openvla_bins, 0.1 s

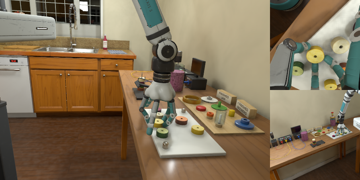R 82 111 703, -5 95 30, 100 6 -1, 44, tips 0 -30 146, 113 -37 129, 18 24 147, -17 24 146, -112 -36 130. Camera 341, 5 -95 -30

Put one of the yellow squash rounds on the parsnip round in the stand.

128 128 128 128 128 128 39 128 129 128 128 128 128 127 127 128 129 127 128 128 128 128
